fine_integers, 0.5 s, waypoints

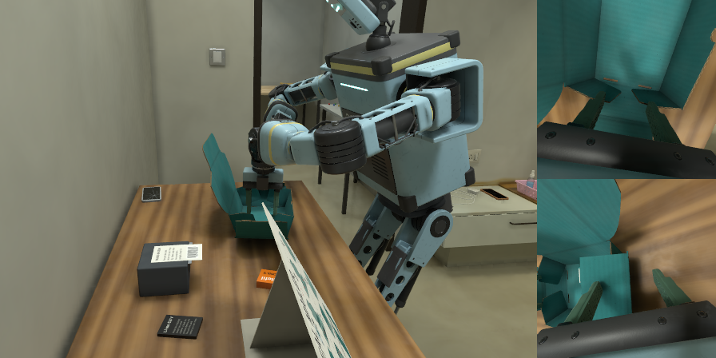R 379 -195 874, 48 24 -85, -12 -93 -33, 80. L 435 66 869, 1 0 -100, -95 31 -1, 64. Base. Camera 718 1097 1333, -26 -91 -33, -96 27 2
37908,-19543,87376,-27441,2901,-6709,7998,43482,6577,86915,-18410,25323,-125,6447,0,0,0

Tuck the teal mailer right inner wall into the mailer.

39057,-15912,86055,-26836,2501,-7448,5546,43306,6356,85338,-18858,25376,498,2395,2,1,1
